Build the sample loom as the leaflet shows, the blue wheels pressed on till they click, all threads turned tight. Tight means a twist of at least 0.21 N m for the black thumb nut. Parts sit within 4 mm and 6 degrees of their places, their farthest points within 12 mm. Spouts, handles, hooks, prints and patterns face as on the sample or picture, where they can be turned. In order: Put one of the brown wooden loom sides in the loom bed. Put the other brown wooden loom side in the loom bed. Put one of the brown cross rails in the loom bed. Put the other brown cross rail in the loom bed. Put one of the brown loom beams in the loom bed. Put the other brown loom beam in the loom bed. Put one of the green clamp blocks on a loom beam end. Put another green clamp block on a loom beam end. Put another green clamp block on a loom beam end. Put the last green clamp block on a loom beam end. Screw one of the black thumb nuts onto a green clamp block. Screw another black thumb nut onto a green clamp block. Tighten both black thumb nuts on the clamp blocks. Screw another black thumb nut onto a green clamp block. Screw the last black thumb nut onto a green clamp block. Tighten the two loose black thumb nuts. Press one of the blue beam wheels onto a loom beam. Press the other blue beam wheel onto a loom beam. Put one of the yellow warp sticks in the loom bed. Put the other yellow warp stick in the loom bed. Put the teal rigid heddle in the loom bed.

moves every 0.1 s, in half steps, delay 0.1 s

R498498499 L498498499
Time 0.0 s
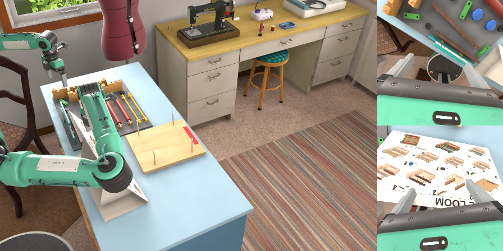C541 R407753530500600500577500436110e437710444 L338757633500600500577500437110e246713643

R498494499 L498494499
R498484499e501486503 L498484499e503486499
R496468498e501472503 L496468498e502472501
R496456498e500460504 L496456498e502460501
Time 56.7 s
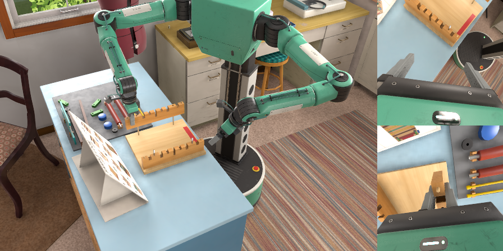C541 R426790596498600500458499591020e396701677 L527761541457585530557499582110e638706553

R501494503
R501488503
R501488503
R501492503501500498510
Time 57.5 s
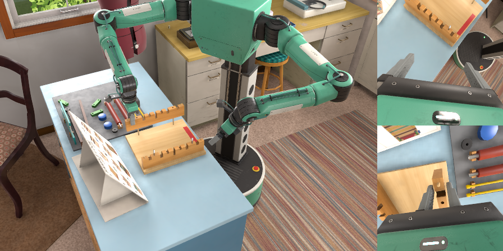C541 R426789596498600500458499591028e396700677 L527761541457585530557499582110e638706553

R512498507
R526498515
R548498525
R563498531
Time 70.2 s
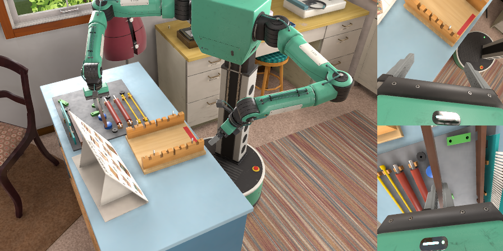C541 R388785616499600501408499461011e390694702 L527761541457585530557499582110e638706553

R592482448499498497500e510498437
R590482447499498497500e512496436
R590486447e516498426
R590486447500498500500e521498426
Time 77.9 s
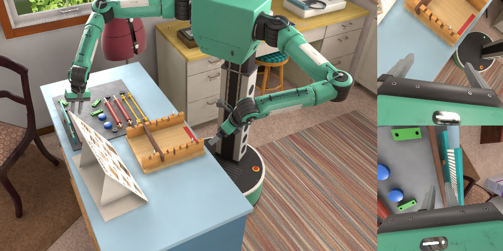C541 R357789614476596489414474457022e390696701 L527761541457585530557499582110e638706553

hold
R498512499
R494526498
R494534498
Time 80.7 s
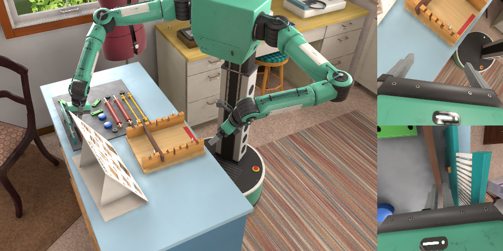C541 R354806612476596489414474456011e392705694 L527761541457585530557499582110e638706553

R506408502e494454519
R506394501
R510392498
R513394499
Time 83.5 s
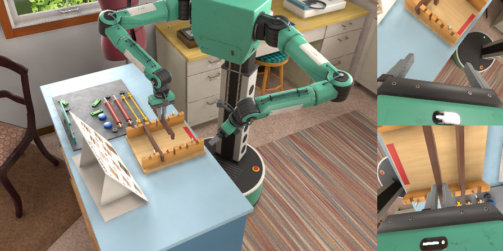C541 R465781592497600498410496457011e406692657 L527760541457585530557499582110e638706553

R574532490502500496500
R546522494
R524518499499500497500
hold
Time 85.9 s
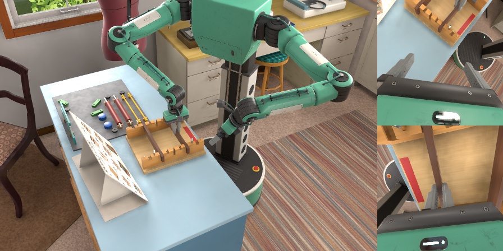C541 R480800589501600500409501458011e416705644 L527761541457585530557499582110e638706553

hold
hold
R501500503500500500511
hold
hold
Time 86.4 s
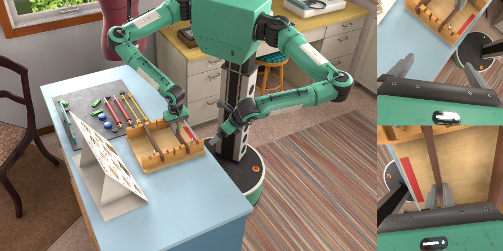C541 R480800589501600500409501458022e416705644 L527761541457585530557499582110e638706553

hold
R498496504
R498484506
R492470509
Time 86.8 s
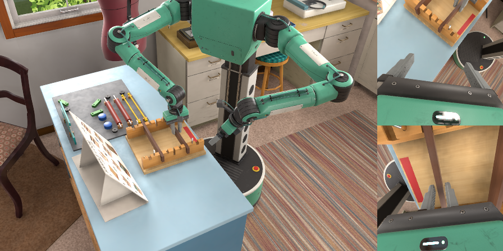C541 R480799589501600500409501458022e416705644 L527761541457585530557499582110e638706553

R472456525
R449450543
R432460558500498500500e446466570
R423476567e446470579
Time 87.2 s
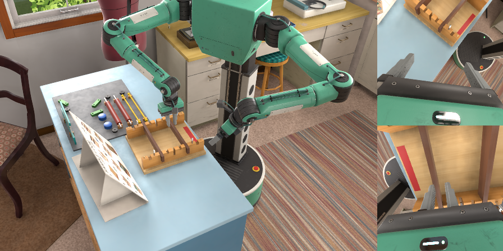C541 R472790596500600500409500458022e410700651 L527761541457585530557499582110e638706553

R421488568
R421492568500500500516
R420498570
R420502570e465490592
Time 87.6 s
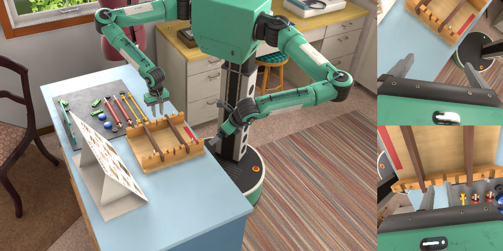C541 R455788610501600500410501457036e399695670 L527761541457585530557499582110e638706553

R421504568501498503500
R421506568
R421508568500498500500
R421508568e486498598
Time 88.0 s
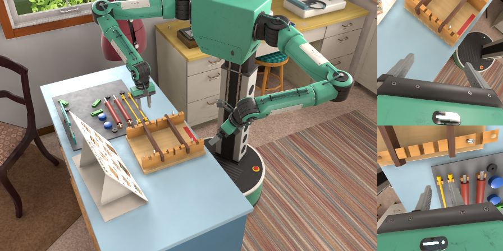C541 R438789625500600500410500456038e392694691 L527761541457585530557499582110e638706553

R421506568e493494593 Le494500498
R421506568e498498591
R421506566499498502500e503500590 Le494502498
R422506565e508504588
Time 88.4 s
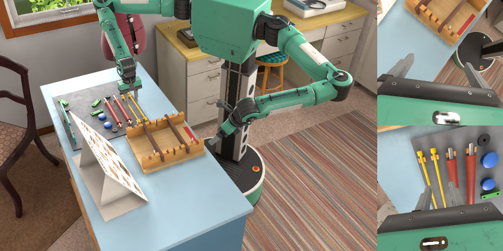C541 R420791639500600500410500456038e390693714 L527761541457585530557499582110e638706553

R431506560e510514578
R441504551e512516564 Le496504498
R461502535
R477502523
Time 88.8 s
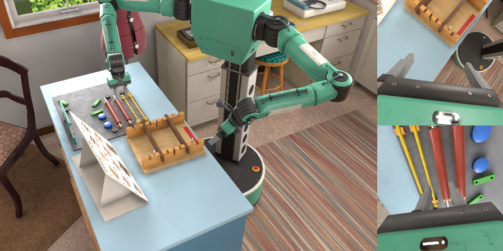C541 R406792651500600500411500455038e392695732 L527760541457585530557499582110e638707553

R490500509
hold
hold
hold
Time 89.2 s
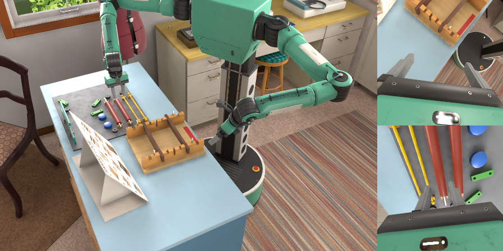C541 R404793653500600500411500455038e393695735 L527761541457585530557499582110e638707553

R503514503
R504530502499498502500
R502546501
R500554500
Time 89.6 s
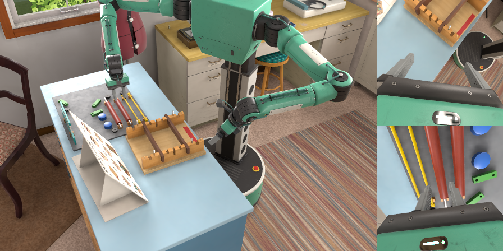C541 R404797653499600500411499454038e393696734 L527761541457585530557499582110e638707553

R501558503
R502554501
R502542501
R501528503
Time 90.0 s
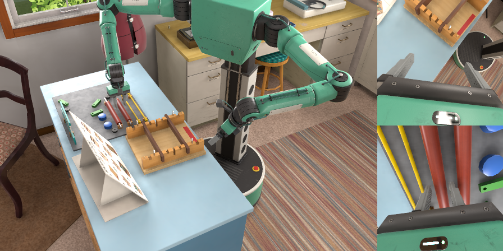C541 R404810653499600500411499454038e392700728 L527761541457585530557499582110e638707553

R503514503
R502506501
hold
hold
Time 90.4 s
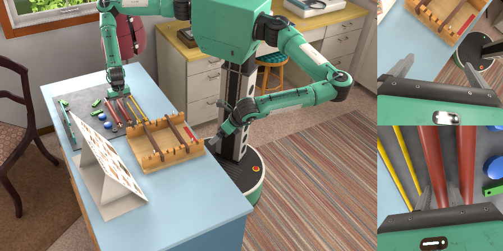C541 R404813653499600500411499454038e391702727 L527761541457585530557499582110e638707553

R501498503500500500462
hold
hold
hold
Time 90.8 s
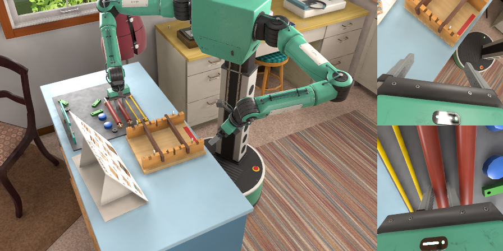C541 R404813653499600500411499454027e391702727 L527761541457585530557499582110e638707553

R502496501
R502482501e499490497
R503462499
R505432493
R510408487
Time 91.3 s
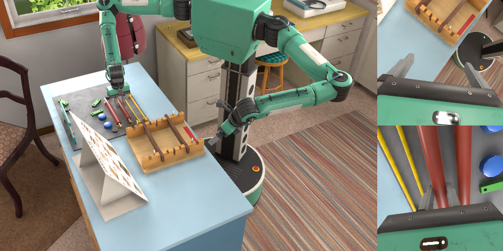C541 R404808653499600500411499454027e391700728 L527761541457585530557499582110e638707553

R514400471
R522404455e493472475
R530418435502502501500
R536434422
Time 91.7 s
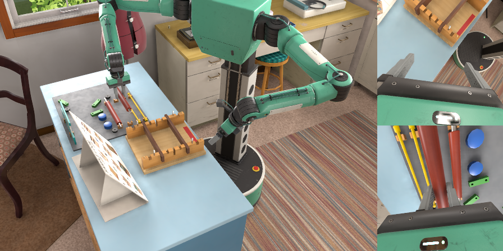C541 R407787645499600500411499454027e392695729 L527761541457585530557499582110e638706553

R540454413
R543466405498502499500
R544480403e502488390
R544490403e508490384
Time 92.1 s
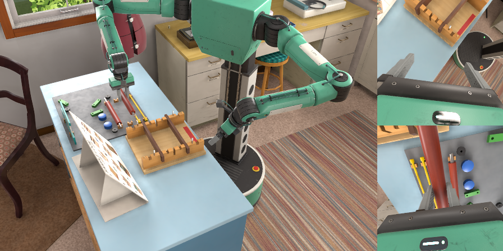C541 R416778625499600501410499456027e390691711 L527761541457585530557499582110e638706553

R544496402
R544504402498502499500
R544510403
R544512403e532516394
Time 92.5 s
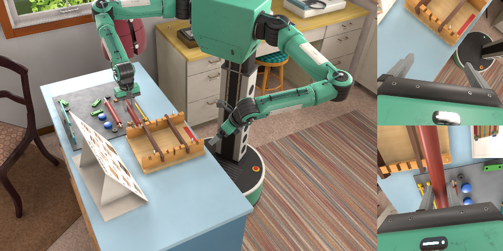C541 R425779603499600501410500457027e393691687 L527761541457585530557499582110e638706553

R543522405e539518395
R540532411500502500500e544524403
R532544431e539536423
R523550451e533536444
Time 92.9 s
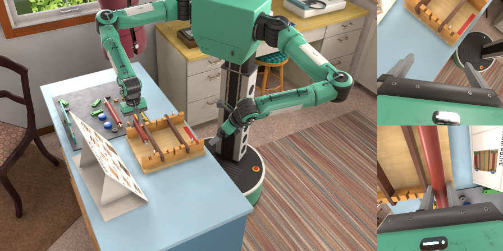C541 R434785583499600501409500457027e401695665 L527761541457585530557499582110e638707553

R512544477497500501500
R502528494
R498514504
hold
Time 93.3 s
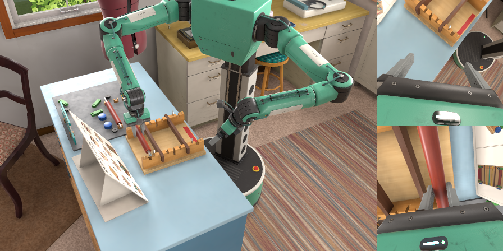C541 R436794578499600501409499458027e406701657 L527761541457585530557499582110e638707553

hold
hold
hold
hold
R496498505
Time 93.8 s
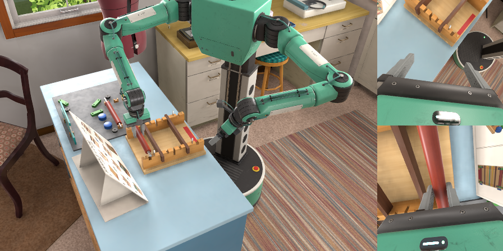C541 R436794578499600501409499458027e406701657 L527761541457585530557499582110e638707553

hold
hold
hold
R501502503
R500508504
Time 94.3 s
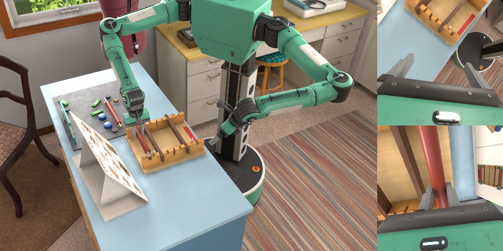C541 R436794578499600501409499458027e405701657 L527761541457585530557499582110e638707553

R500512504
R500512504
R501512503
R501510503
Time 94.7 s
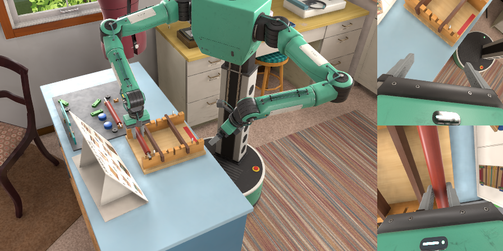C541 R436797578499600501409499458027e406703657 L527761541457585530557499582110e638707553

R501512503
R499512502
R499512502
R501510503
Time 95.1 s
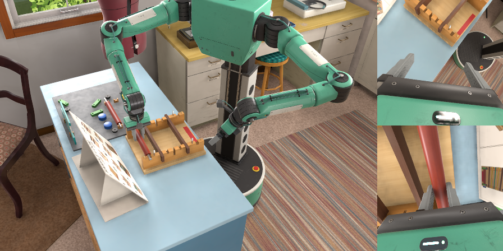C541 R436800578499600501409499458027e406705657 L527761541457585530557499582110e638707553

hold
R500500504
R500500504503500499500
hold
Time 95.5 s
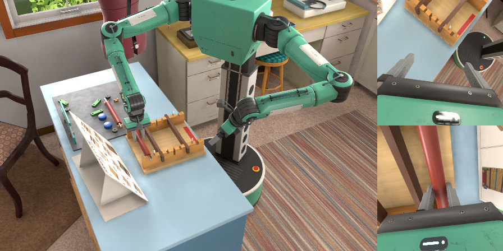C541 R436801578499600500409499458027e406706657 L527761541457585530557499582110e638707553

hold
R498500504502500501511
hold
hold
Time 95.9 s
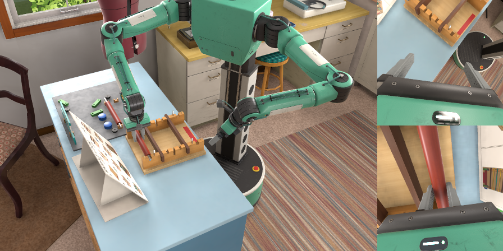C541 R436801578499600501409500458037e406706657 L527761541457585530557499582110e638707553

hold
R501494503
R501482503
R497466507e497480503
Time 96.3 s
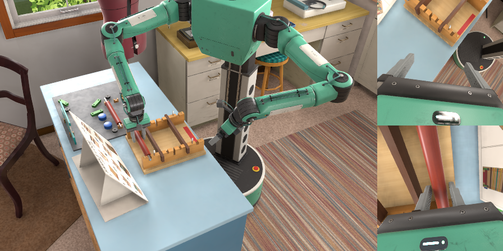C541 R436801578499600501409500458038e407706657 L527761541457585530557499582110e638707553

R487446520e485464520
R476432540e474460541
R462438562e464464563 Le494506498
R452454577498498499500e461468575
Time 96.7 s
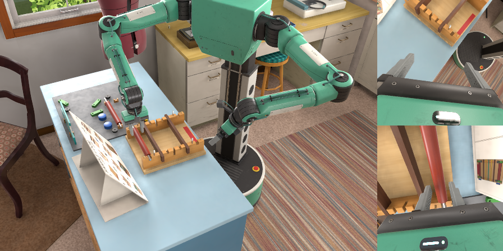C541 R433791582499600501409500458038e403699662 L527761541457585531557499582110e638706553

R446476586
R443484587
R444498589
R444504589500498500500
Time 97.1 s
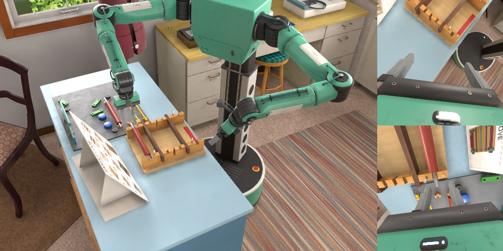C541 R422784599499600500410499457038e394694681 L527761541457585530557499582110e638707553

R444508589e482498588
R446510590e487498586
R447512588e492502586
R445514587500498500500e495506587
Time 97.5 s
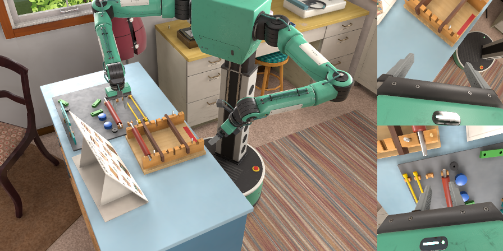C541 R410786618499600500410499456038e390693702 L527761541457585530557499582110e638706553

R445514587e499504582
R448514586
R454514576
R462516562
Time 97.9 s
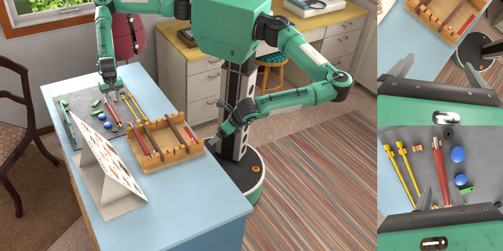C541 R398789637500600500411500455038e390694721 L527761541457585530557499582110e638707553

R474514541500498500500
R485512524
R496506509
hold
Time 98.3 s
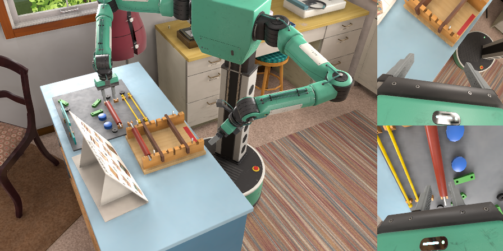C541 R392792647500600500411500454038e392696730 L527761541457585530557499582110e638707553

R502498501
hold
hold
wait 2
R504498500
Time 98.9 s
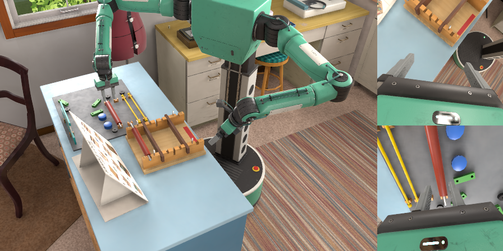C541 R392793647500600500411500454038e392696731 L527761541457585530557499582110e638707553

hold
hold
hold
R502512501
R502530501
